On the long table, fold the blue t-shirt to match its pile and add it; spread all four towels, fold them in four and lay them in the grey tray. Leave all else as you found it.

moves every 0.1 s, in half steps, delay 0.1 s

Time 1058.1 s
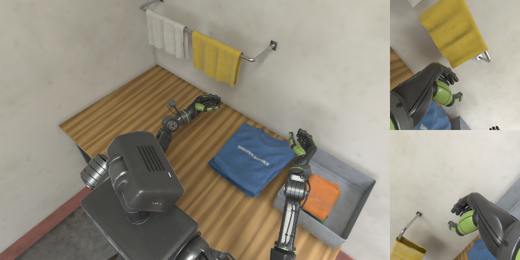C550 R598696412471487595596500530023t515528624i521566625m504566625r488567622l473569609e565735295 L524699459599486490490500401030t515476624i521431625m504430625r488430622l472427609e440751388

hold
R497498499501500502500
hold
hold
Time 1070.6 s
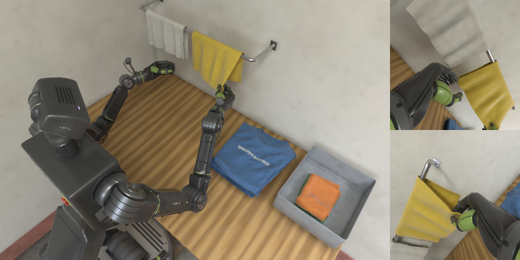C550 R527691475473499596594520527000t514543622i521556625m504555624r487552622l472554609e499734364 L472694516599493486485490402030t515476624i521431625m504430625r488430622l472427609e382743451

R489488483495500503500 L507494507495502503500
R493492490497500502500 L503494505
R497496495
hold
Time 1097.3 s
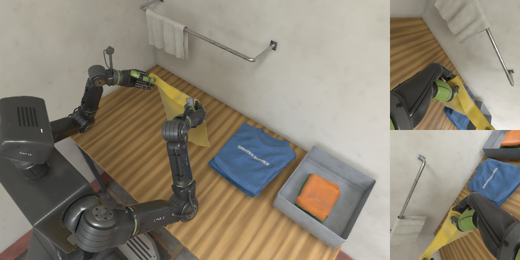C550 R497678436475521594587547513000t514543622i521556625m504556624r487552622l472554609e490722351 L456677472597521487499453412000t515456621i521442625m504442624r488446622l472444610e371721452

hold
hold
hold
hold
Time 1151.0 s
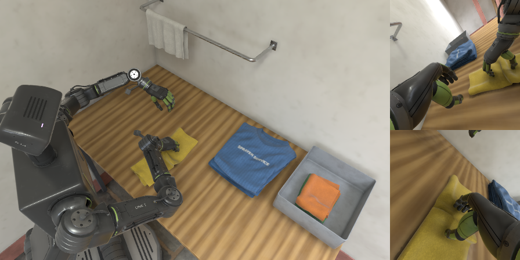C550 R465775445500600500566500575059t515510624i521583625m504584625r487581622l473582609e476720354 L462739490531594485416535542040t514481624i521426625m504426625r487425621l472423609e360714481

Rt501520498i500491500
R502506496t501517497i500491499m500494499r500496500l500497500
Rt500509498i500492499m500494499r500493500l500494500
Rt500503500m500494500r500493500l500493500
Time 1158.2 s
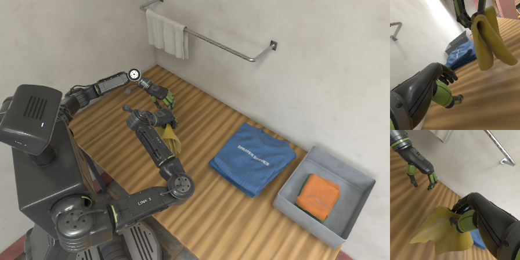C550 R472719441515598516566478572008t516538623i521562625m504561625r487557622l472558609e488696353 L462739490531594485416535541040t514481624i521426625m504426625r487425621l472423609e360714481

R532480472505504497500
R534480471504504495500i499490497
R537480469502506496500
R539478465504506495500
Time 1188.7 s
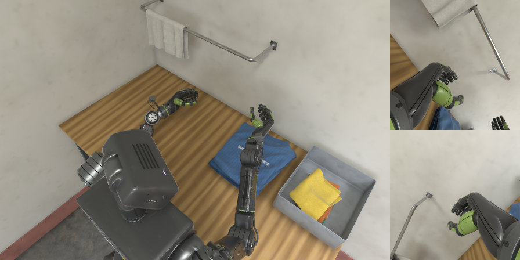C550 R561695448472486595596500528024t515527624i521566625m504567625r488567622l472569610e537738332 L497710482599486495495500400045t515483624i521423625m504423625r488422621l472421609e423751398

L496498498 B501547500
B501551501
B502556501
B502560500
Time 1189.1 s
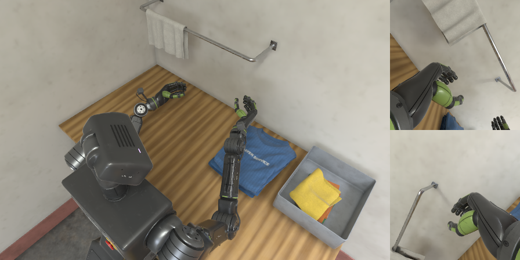C550 R545695462472486595596500529024t515527624i521566625m504567625r488567622l472569610e520739347 L481710496599486495495500400045t515483624i521423625m504423625r488422621l472421609e407751412

B502562500
B501563500
B501562500
R499496496 B502561500
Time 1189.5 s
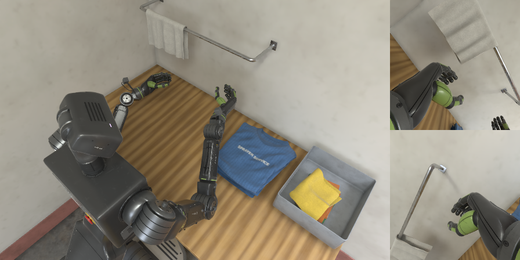C550 R522695483472486595596500528024t515527624i521566625m504567625r488567622l472569610e500739365 L458710517599486495495500400045t515483624i521423625m504423625r488422621l472421609e387751431

B502559501
B502557501
B501552500
B501547500
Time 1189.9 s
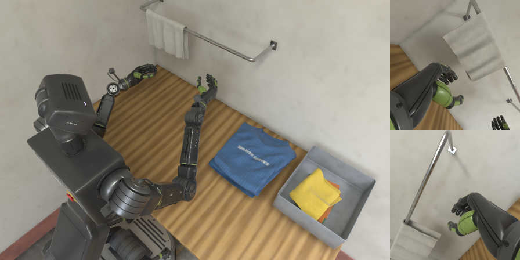C550 R504695500472486595596500529024t515527624i521566625m504567625r488567622l472569610e482738382 L439710534599486495495500400045t515483624i521423625m504423625r488422621l472421609e368751447

B501541500
B501535500
B501527500
B501520500
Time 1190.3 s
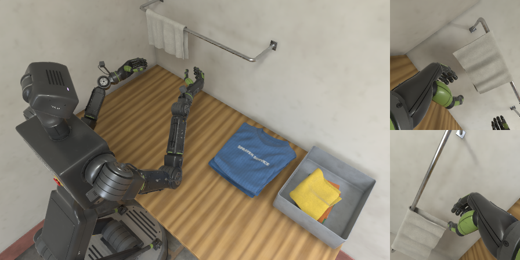C550 R493695510472486595596500529024t515527624i521566625m504567625r488567622l472569610e471739393 L429710543599486495495500400045t515483624i521423625m504423625r488422621l472421609e357751458

B500511500
hold
hold
hold
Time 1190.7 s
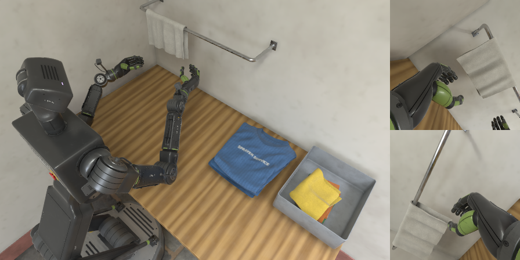C550 R491695512472486595596500529024t515527624i521566625m504567625r488567622l472569610e469739394 L426710546599486495495500400045t515483624i521423625m504423625r488422621l472421609e355751459

hold
hold
hold
hold
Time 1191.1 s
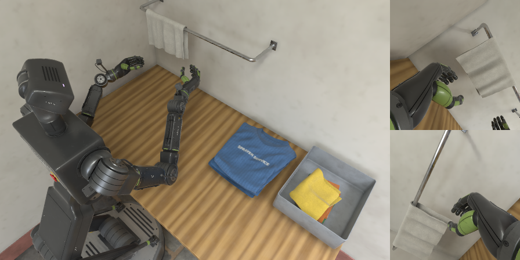C550 R491695512472486595596500529024t515527624i521566625m504567625r488567622l472569610e469738395 L426710546599486495495500400045t515483624i521423625m504423625r488422621l472421609e355751460

hold
R504498507t500499500i500501500 L506498506
R506498520m500501500r500501500 L509500518500502500500
R507498529 L512502526500504500500
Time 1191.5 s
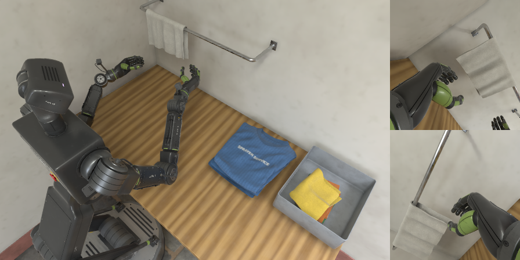C550 R491695515472486595596500529025t515527624i521567625m504567625r488567622l472569610e468737397 L427711548599486495495500400045t515483624i521423625m504423625r488422621l472421609e355750461

R507498529t500499500i500501500r500502500l500501500 L514502529500504500500
R505500530m500501500r500501500 L518502531500504500500
R503498534t500498500i500501500m500501500r500501500l500502500e501476528 L519502533500504500500
R500500533m500501500e505474526 L520500537500504500500
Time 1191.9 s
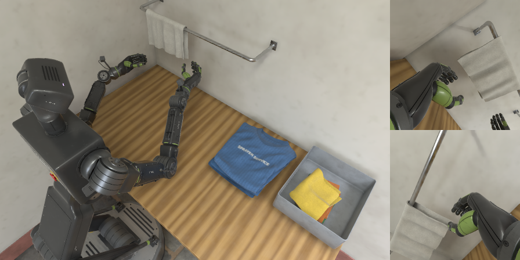C550 R492696521471486595596500529027t515526624i521568625m504568625r488569622l472570610e468733402 L430712554599486492492500400045t515483624i521423625m504423625r488422621l472421609e358747468

R496498531e502476525 L522500541500504500500
R494498528e496480524 L521498539501504502500
R491498523e493482522 L519498536500504500500t500499500
R490498518e492486520 L516498532t500500501i500501500m500501500
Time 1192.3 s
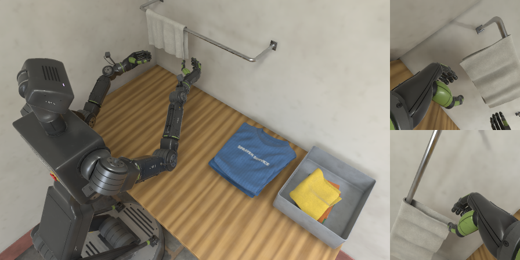C550 R491696529472486595596500529029t515525624i521568625m504569625r488569622l472571610e468729407 L435712564598486487487500401045t515483624i521423625m504423625r488422621l472421609e363740476

R491498515 L516498528501502502500t500500501
R490498511 L514498525501502502500t500501500
R491496508 L510496520t500500499
R495498503e502490506 L507496510
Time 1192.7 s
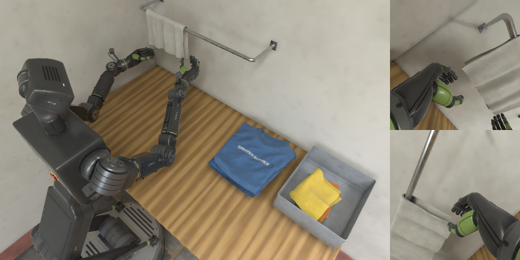C550 R489696533472486595596500529029t515525624i521568625m504569625r488569622l472571610e465728410 L438713570598486486486500401044t515483624i521424625m504424625r488422621l472421609e367735482

Re508492502
hold
hold
hold
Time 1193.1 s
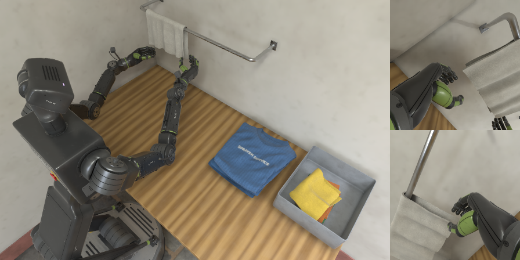C550 R489696533472486595596500528029t515525624i521568625m504569625r488569622l472571610e466727410 L439713571598486486486500401044t515483624i521424625m504424625r488422621l472421609e367734482

hold
hold
R501496494
hold
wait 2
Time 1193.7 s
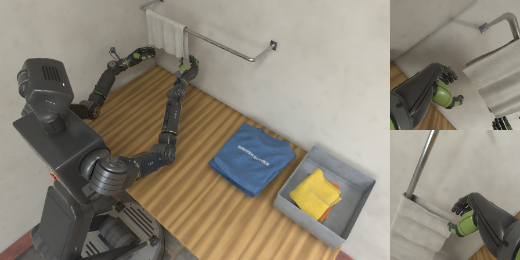C550 R489696533472486595596500528029t515525624i521568625m504569625r488569622l472571610e466727410 L439713571598486486486500401044t515483624i521424625m504424625r488422621l472421609e367734482

R496498501
R492498503501498502500
R489496505
R489496505500500500500e498490508
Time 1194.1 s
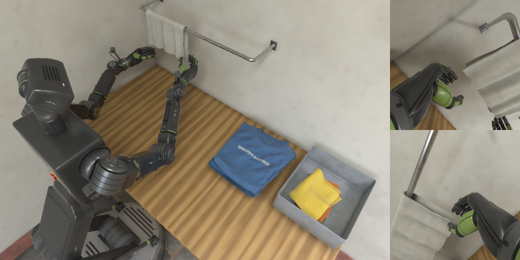C550 R488696534471486595596500529029t515525624i521568625m504569625r488569622l472571610e465727411 L439713571598486486486500401044t515483624i521424625m504424625r488422621l472421609e367734482

R487496509e499488510
R487498509e496490512
R485498510
R483496511
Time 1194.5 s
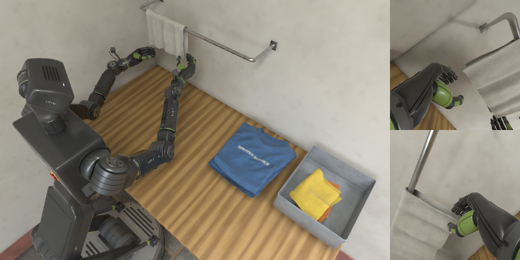C550 R485696537471486595596500529029t515525624i521568625m504569625r488569622l472571610e464725413 L439713571598486486486500401044t515483624i521424625m504424625r488422621l472421609e367734482

R482496509e492488513
R484498508
R488498508
R488496508e495490510
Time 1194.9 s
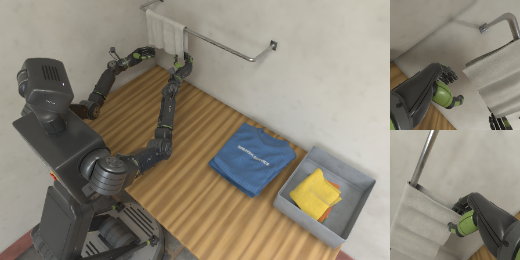C550 R481696540471486595596500529029t515525624i521568625m504569625r488569622l472571610e462723415 L439713571598486486486500401044t515483624i521424625m504424625r488422621l472421609e367734482

R489496505
R492496503
R496498501498498501500
hold
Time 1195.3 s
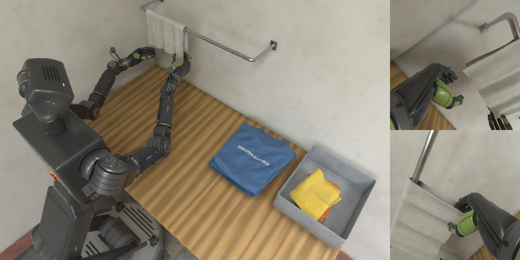C550 R480696541471486595596500530029t515525624i521568625m504569625r488569622l472571610e462722416 L439713571598486486486500401044t515483624i521424625m504424625r488422621l472421609e367734482

R501498494500500500500
hold
R498496497
hold
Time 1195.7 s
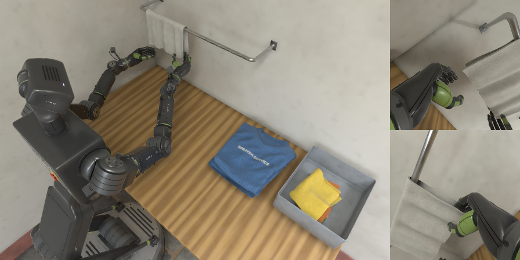C550 R480696541471486595596500529029t515525624i521568625m504569625r488569622l472571610e462722416 L439713571598486486486500401044t515483624i521424625m504424625r488422621l472421609e367734482

hold
hold
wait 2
Rt500502500i500498500m500497500r500497500l500497500
Rt500503500i500499500m500499500r500495500l500494500
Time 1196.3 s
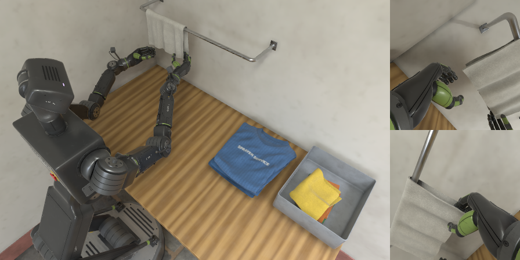C550 R480696541471486595596500529028t515525624i521568625m504568625r488569622l472571610e462722416 L439713571598486486486500401044t515483624i521424625m504424625r488422621l472421609e367734482

Rt500501500m500498500r500498500l500498500
Rt500504500i500498500r500496500l500496500
Rt500500501i500499500r500501500l500501500
Rt500504500i500498500m500499500r500497500l500497500
Rt500501500m500498500r500499500l500499500
Rt500504499m500499500r500496500l500496500
Rt500501500i500499500m500498500r499500500l501500500
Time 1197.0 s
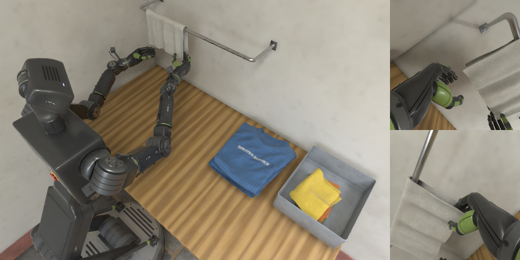C550 R480696541471486595596500529019t515531624i521565625m504565625r487562622l472564610e462722416 L439713571598486486486500401044t515483624i521424625m504424625r488422621l472421609e367734482

Rt500505499i500498500r500497500l500498500
Rt501511497i500494499m500497499l500498500
Rt499500500i501500500m500499500
Rt500503500i500498500m500498500r500498500l500498500
Rt500503499i500498499m500498499l500498500
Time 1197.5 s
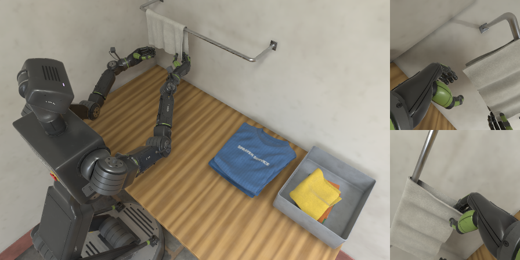C550 R480696541471486595596500529012t515536623i521562625m504563625r488560622l472562610e462722416 L439713571598486486486500401044t515483624i521424625m504424625r488422621l472421609e367734482

Rt501507498r500498500
Rt501512496i500493498m500496499r500498500l500498500
Rt501512496i500494498m500496499
hold
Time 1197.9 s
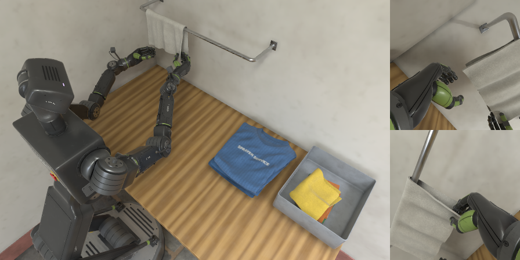C550 R480696541471486595596500529002t516542621i521558624m504560624r487558622l472560610e462722416 L439713571598486486486500401044t515483624i521424625m504424625r488422621l472421609e367734482

Ri499494498m500496499r500499500l501499500
Rt501509496
Rr500499500
Rt501510496i500493498r500499500l500499500
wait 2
Rm500496499r500499500l500499500
hold
Rt501511496i499493498
hold
Ri500492498r500499500
Rm500495498l500499500
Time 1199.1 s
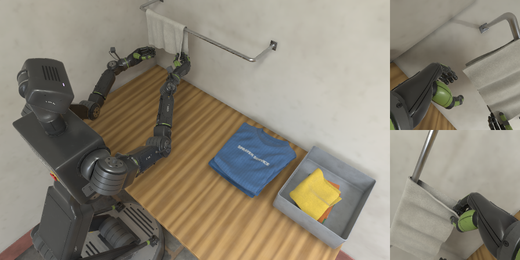C550 R480696541471486595596500529001t516542622i521558625m504558625r487554622l473557610e462722416 L439713571598486486486500401044t515483624i521424625m504424625r488422621l472421609e367734482

Rt501512495
Ri499492497r500499500
R497492488499500503500e514496496
R491492479496500505500e527498487
R488492474494500506500e531500485
R485494474494500506500l500499500e527498487
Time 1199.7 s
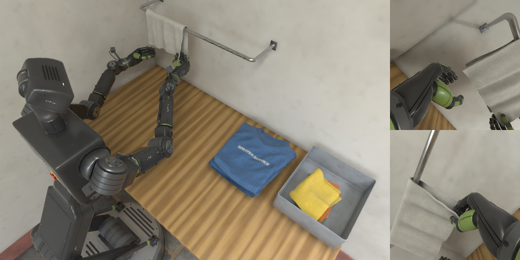C550 R478696539471488595596503529000t516542622i520558624m503558625r487554622l473556610e466723413 L439713571598486486486500401044t515483624i521424625m504424625r488422621l472421609e367734482

R485492477493500504500e526496488
R485492477492500505500e524494489
R486494475493500507500e520498490
R487492477494500506500
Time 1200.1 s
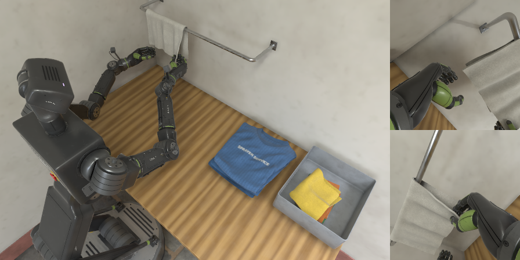C550 R475695534473492596595509528000t516542622i520558624m503558625r487554622l472555610e471722410 L439713571598486486486500401044t515483624i521424625m504424625r488422621l472421609e367734482

R492496484
R496496491498498501500
R499498496
hold
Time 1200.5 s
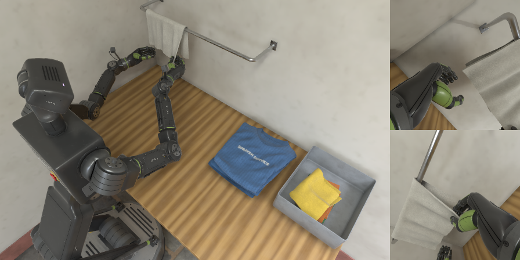C550 R474694532472493596595512528000t515542622i520558624m503558625r487554622l472555610e473723409 L439713571598486486486500401044t515483624i521424625m504424625r488422621l472421609e367734482

hold
hold
hold
hold
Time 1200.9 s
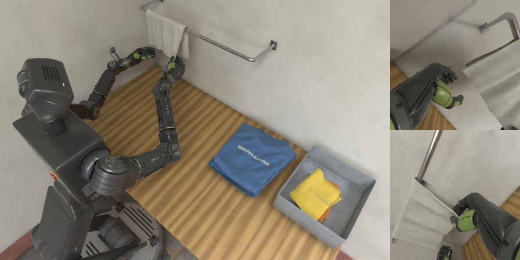C550 R474694532472493596595512529000t515542622i520558624m503558625r487554622l472555610e473722409 L439713571598486486486500401044t515483624i521424625m504424625r488422621l472421609e367734482

hold
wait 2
L503494501
L505490504
L506486506
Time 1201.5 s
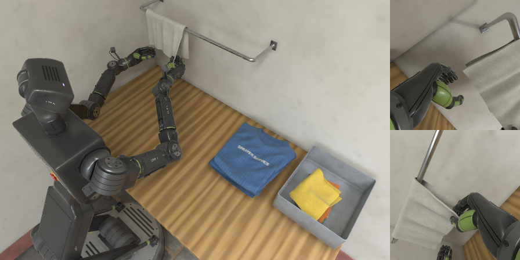C550 R474694532472493596595512529000t515542622i520558624m503558625r487554622l472555610e473722409 L439712572598486486486500401044t515483624i521424625m504424625r488422621l472421609e367733483

L506486506
L505482504
L504482502
L503480501
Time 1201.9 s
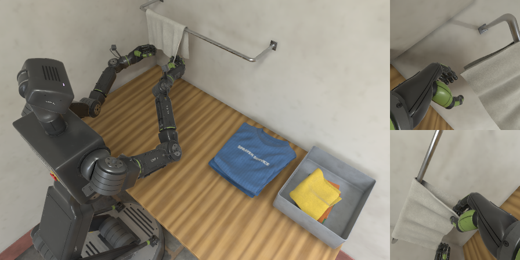C550 R474694532472493596595512529000t516542622i520558624m503558625r487554622l472555610e473723409 L440710573598486486486500401044t515483624i521424625m504424625r488422621l472421609e368731485

L502476499
L501474497
L499474496
L495476492
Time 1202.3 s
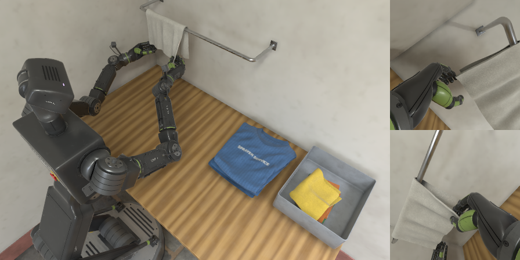C550 R474694532472493596595512529000t516542622i520558624m503558625r487554622l472555610e473723409 L441705574598486486486500401044t515483624i521424625m504424625r488422621l472421609e368730486

L492480488500502500500
L492482488
L495482489
L497482492
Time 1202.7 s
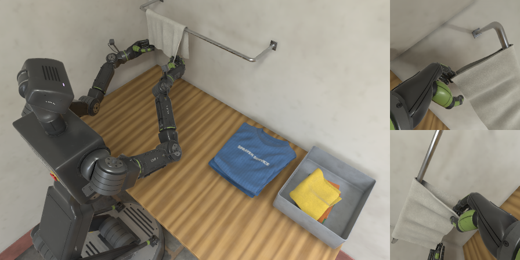C550 R474694532472493596595512529000t516542622i520558624m503558625r487554622l472555610e473723409 L439701573598486486485500401044t515483624i521424625m504424625r488422621l472421609e366731486

L498484494
L497482495
L498484497
hold
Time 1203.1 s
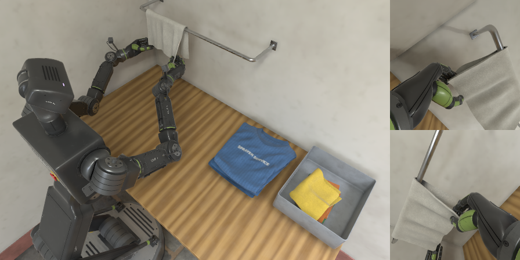C550 R474694532472493596595512529000t516542622i520558624m503558625r487554622l472555610e473723409 L439699572598486485485500401044t515483624i521424625m504424625r488422621l472421609e366730486

L499494496
L499496496
hold
hold
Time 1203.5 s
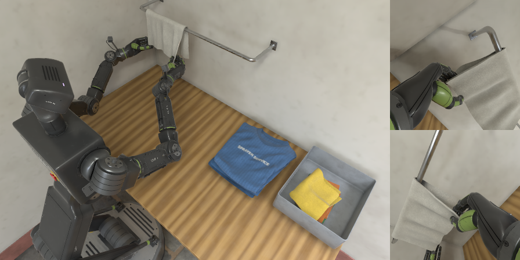C550 R474694532472493596595512529000t516542622i520558624m503558625r487554622l472555610e473723409 L438698572598486485485500401044t515483624i521424625m504424625r488422621l472421609e366730486

hold
hold
L499494496
hold
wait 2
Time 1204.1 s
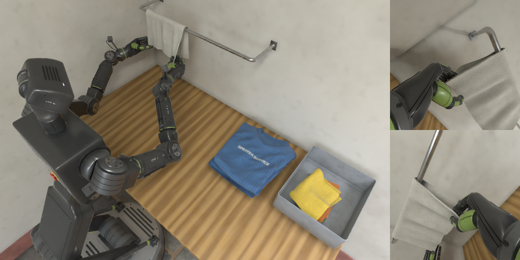C550 R474694532472493596595512529000t516542622i520558624m503558625r487554622l472555610e473723409 L438698572598486485485500401044t515483624i521424625m504424625r488422621l472421609e366730486

Lt500498500i500501500m500501500r500506500l500506500
Lt500491500i500504500m500502500
Lt500497500i500502500m500501500
Lt501490499i500505500m500503500r500503500l500503500
Lt500500501i500501500m500501500r500503500l500503500
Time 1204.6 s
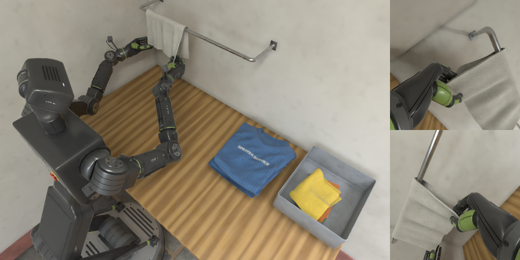C550 R474694532472493596595512529000t516542622i520557624m503558625r487554622l472555610e473723409 L438698572598486485485500401036t515477624i521427625m504425625r488429621l472427609e366730486

Lt500493499i500504499m500503499
Lt499500500i500501500m500501500r500503500l500503500
Lt500502500m500502500r500498500l500498500
Lt500501501i500502501m500504501r499500500l501500500
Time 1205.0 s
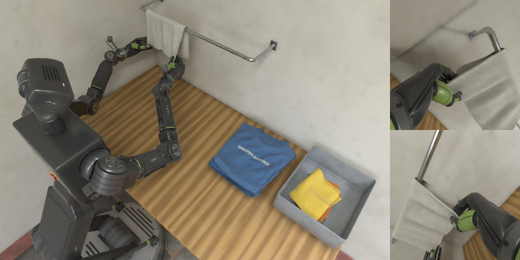C550 R474694532472493596595512529000t516542622i520557624m503558625r487554622l472555610e473723409 L438698572598486485485500401031t515475624i521429625m504428625r488431621l472429609e366730486

Lt500501500i500499500m500499500r499502500l500501500
Lt500494499i500502500m500501500l500503500
Lt499500500i500501500r500502500l500502500
Lt500495500i500504500m500503500r500503500l500504500
Lt500499501i500504500m500504500r500501500l500501500
